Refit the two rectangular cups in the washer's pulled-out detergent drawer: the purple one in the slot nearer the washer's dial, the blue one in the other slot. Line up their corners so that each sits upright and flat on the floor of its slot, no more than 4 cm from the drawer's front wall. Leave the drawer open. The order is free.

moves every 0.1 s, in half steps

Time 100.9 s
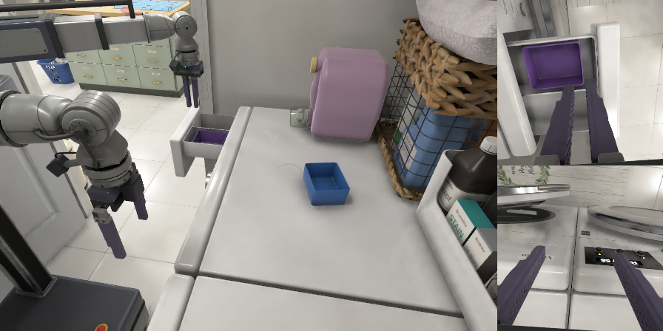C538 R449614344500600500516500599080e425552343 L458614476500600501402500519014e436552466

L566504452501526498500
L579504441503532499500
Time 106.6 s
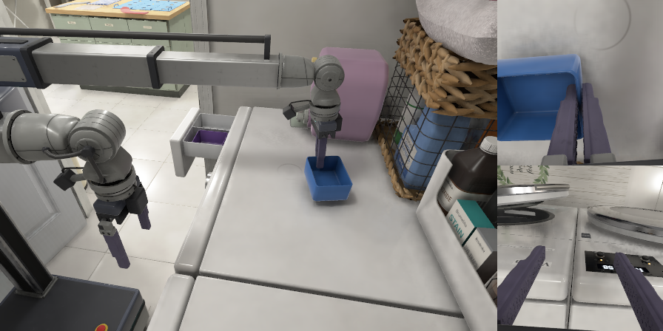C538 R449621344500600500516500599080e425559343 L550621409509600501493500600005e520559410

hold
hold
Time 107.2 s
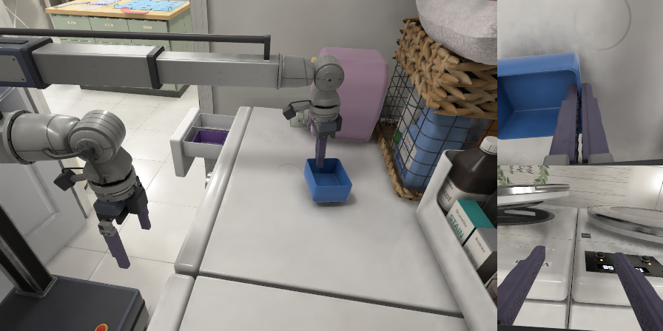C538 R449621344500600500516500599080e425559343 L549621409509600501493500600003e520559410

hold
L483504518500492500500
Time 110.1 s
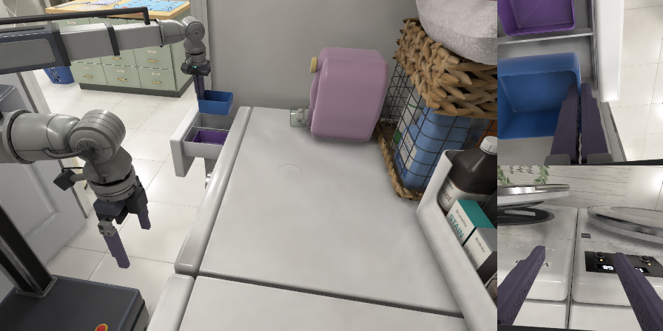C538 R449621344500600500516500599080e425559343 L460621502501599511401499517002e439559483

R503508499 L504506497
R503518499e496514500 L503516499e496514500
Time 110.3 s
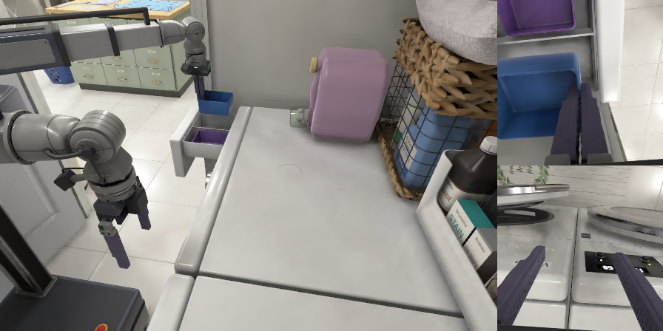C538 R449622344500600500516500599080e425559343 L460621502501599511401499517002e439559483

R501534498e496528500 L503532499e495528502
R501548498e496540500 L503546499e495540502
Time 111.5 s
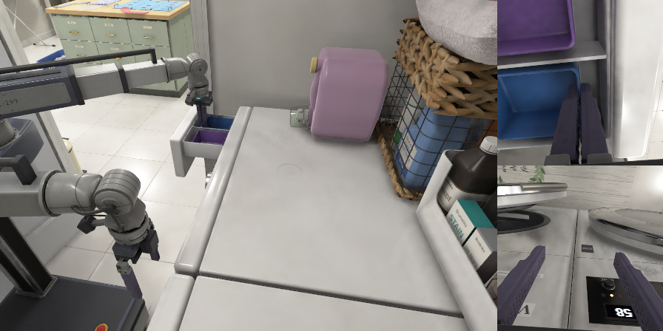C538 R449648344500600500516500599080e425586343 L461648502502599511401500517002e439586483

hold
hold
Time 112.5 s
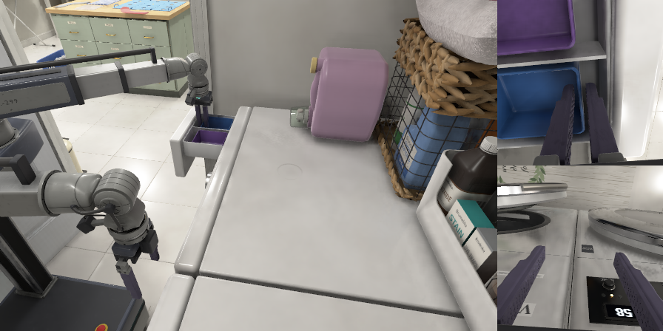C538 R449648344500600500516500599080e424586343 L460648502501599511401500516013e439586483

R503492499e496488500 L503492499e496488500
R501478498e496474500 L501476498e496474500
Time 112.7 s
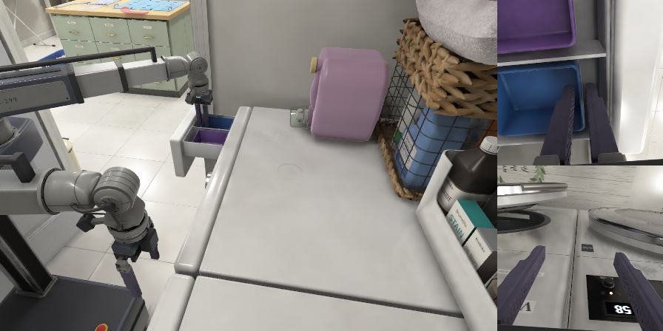C538 R449647344500600500516500599080e425585343 L461646502501599511401499516013e439585483

R501464498e496462500 L501462498e494462499
R501452498e496456500 L501450498e494456499
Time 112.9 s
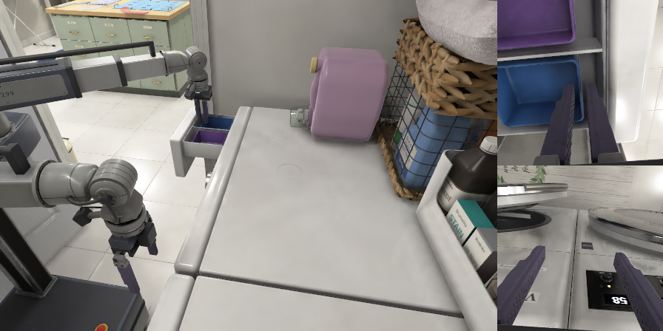C538 R449642344500600500516500599080e424581343 L460642502501599511401500516013e439581483

R503446499e496456500 L503444499e495456497
R503448499e496456500 L503446499e494456499
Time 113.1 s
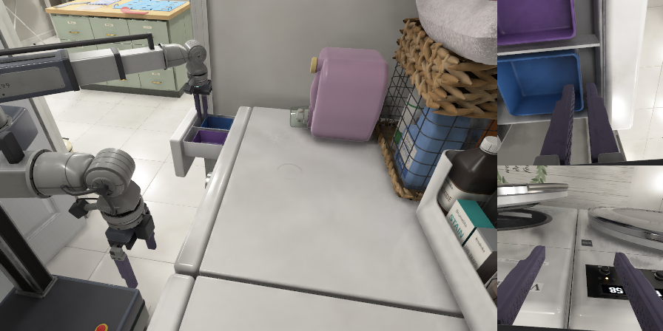C538 R449637344500600500516500599080e425576343 L460636502501599511401499516013e439576483

R501448498e496456500 L501448498e494456499
R501448498e496456500 L501446498e494456499
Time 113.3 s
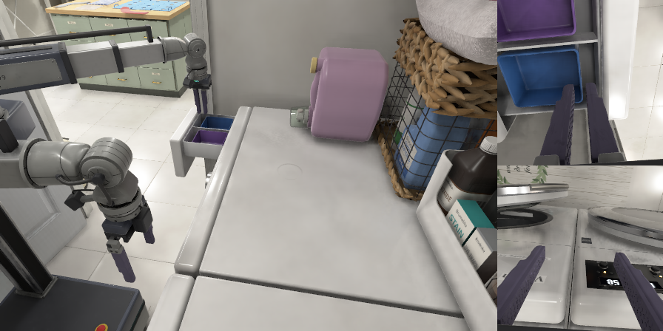C538 R449632344500600500516500599080e424571343 L460631502501599511401499516013e439571483

R501448498e496456500 L501448498e493456501
R503450499e496458500 L503448499e495458502
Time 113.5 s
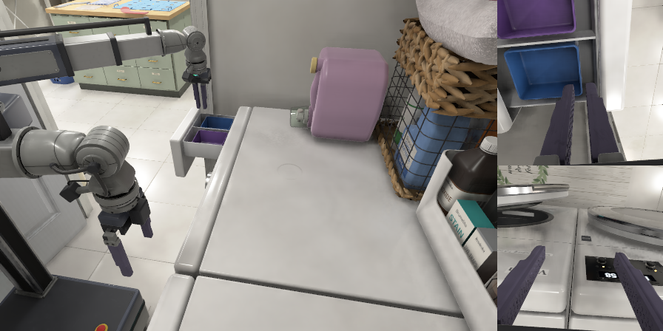C538 R448627344500600500516500599080e424566343 L460626502501599511401500516013e439566483

R503456499e496458500 L503456499e495458502
R503468499e496464500 L503468499e494464503
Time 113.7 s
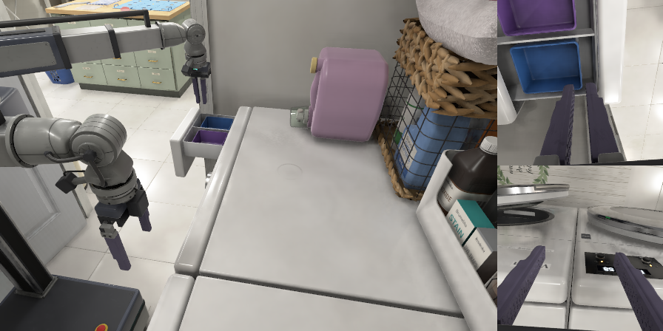C538 R449622344500600500516500599080e425561343 L461621502501599511401499516013e439561483

L501488498
hold
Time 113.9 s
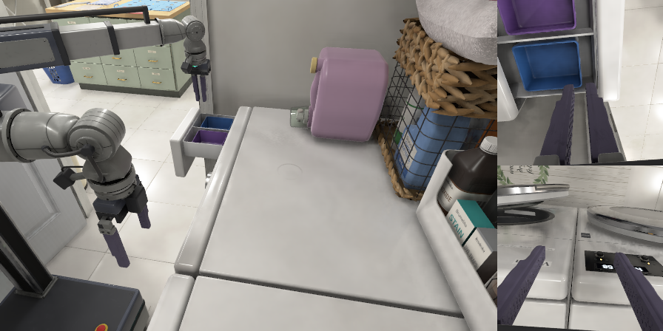C538 R449621344500600500516500599080e425559343 L460621502501599511401500516013e439559483

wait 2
R501504498 L503502499500500500540
L503502499500500500540
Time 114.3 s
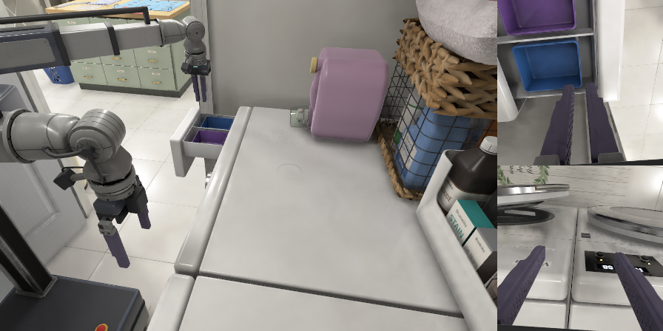C538 R449621344500600500516500599080e425559343 L460621502501599511401500516013e439559483

L501504498500500500540
L501504498500500500540
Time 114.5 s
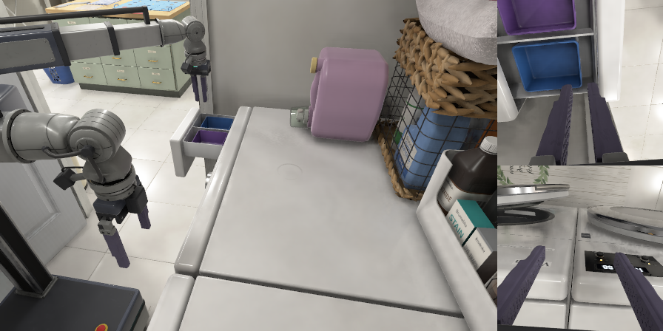C538 R449621344500600500516500599080e425559343 L460621502501599511401500516022e439559483

L501504498500500500540
L503504499500500500540
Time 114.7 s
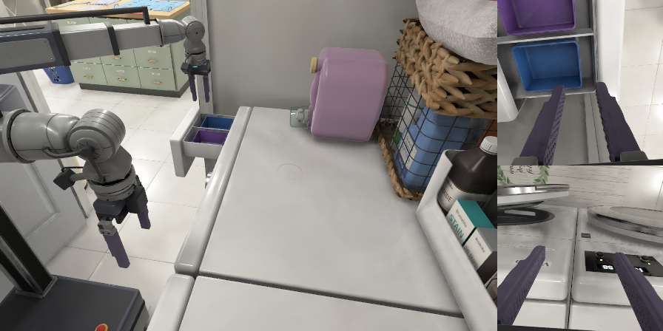C538 R449621344500600500516500599080e425559343 L460621502501599510401500516040e439559483

L503504499500500500540
L503504499502500501536
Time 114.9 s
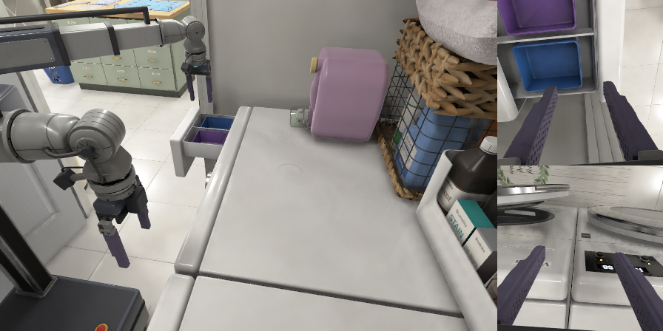C538 R449621344500600500516500599080e425559343 L460621502501599511401500516058e439559483

hold
hold
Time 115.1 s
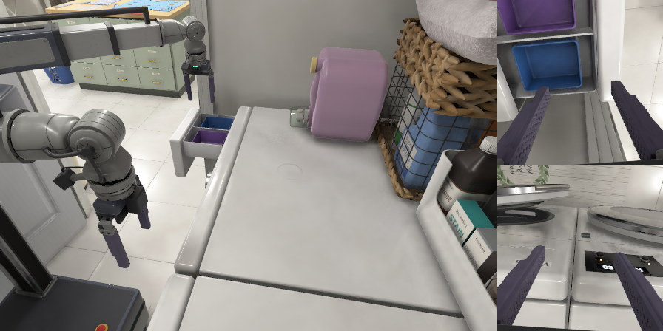C538 R449621344500600500516500599080e425559343 L460621502501599511401499516076e439559483

L501504498
hold
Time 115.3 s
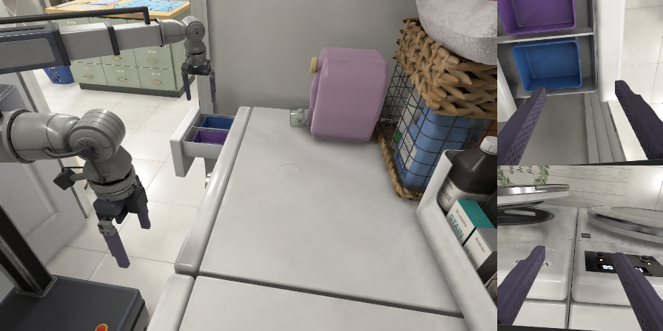C538 R449621344500600500516500599080e425559343 L460621502501599511401499516080e439559483

hold
hold
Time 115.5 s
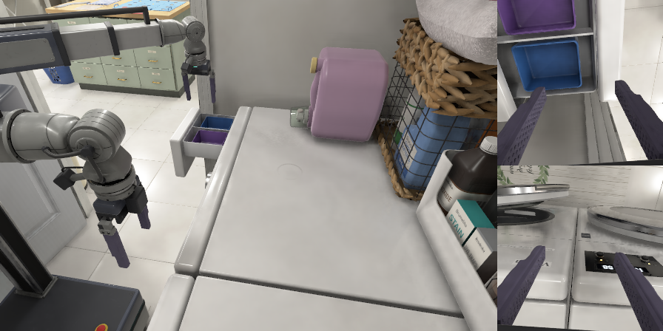C538 R449621344500600500516500599080e425559343 L460621502501599511401499516080e439559483

hold
hold
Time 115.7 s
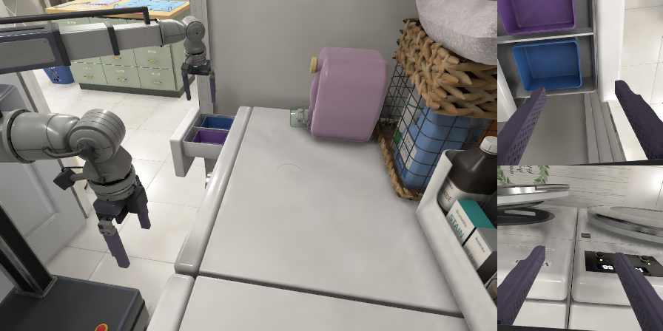C538 R449621344500600500516500599080e425559343 L460621502501599511401499516080e439559483

hold
hold
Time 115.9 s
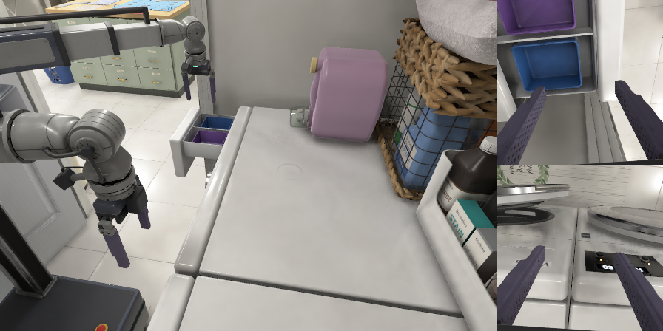C538 R449621344500600500516500599080e425559343 L460621502501599511401499516080e439559483

done
